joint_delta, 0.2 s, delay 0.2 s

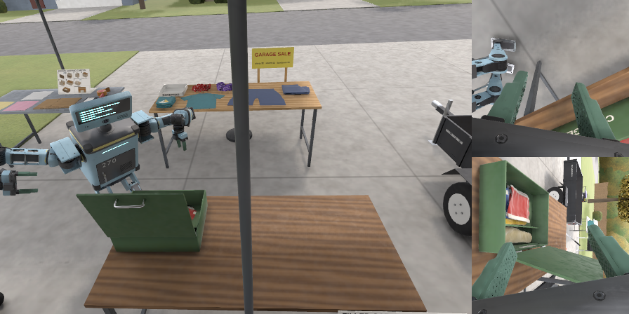R joints 78 124 -51 103 1 85 0, 295 -456 432, 32 89 -33, 3 33 94, 80. L joints 105 81 -57 132 106 -109 -37, 332 362 261, 0 0 -100, 100 -1 0, 51. Torso joints 427. Base. Camera 1775 -499 1265, -61 57 -56, 70 71 -5

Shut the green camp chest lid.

B502488516
